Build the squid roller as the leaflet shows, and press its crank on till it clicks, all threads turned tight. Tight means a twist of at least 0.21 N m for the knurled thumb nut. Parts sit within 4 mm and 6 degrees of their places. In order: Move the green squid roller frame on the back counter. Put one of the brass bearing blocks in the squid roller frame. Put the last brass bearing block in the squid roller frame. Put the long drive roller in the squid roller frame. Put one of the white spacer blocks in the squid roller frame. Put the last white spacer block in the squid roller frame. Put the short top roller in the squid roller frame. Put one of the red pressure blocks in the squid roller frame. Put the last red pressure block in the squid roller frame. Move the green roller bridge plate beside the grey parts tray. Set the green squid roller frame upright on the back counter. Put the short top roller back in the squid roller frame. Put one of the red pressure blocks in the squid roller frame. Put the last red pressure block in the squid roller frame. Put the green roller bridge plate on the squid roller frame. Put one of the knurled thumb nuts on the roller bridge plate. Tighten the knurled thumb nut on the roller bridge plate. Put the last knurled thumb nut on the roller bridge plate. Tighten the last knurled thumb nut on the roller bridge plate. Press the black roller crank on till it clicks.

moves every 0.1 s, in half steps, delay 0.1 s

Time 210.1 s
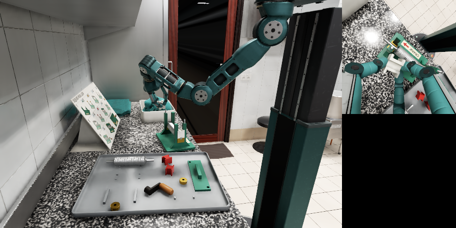C520 R489578510538590520545500411021t500467653i510506654m490506653e532555468

R544508538500522500500
R535506526500518500500
R519504513500510500500
hold
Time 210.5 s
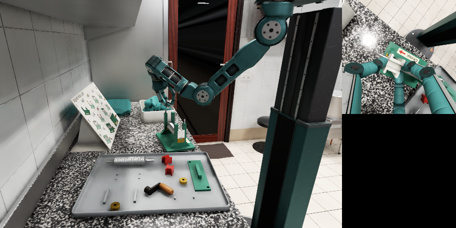C520 R498579517540591513530500405021t500467653i510506654m490506653e536557473

R500500500
hold
R500502500500500498500
R496512502498502494500
R490524505496502492500
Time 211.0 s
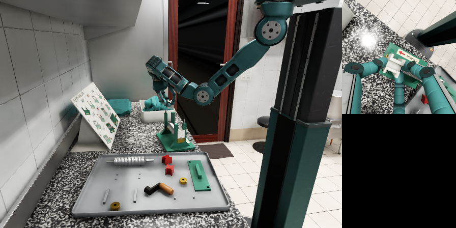C520 R498580518541590513530500405021t500467653i510506654m490506653e536557474

R492530504496502494500
R496530502
R500526500
R502522500
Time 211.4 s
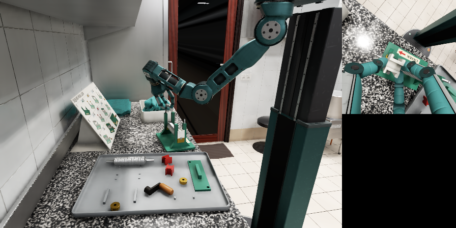C520 R497586518545589510528496404021t500467653i510506654m490506653e535556475

R502522500
R500528500
R500536500
R500542500
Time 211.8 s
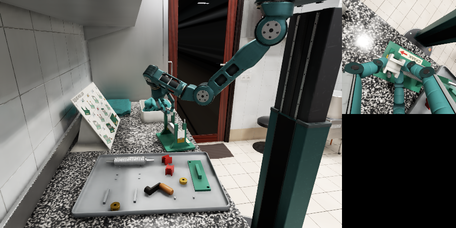C520 R497591518544589510528496404021t500467653i510506654m490506653e536557474

R500544500
R500542498
R500532498t500502500i498499498m502499499
R500522500t500504499i497499497m503498499
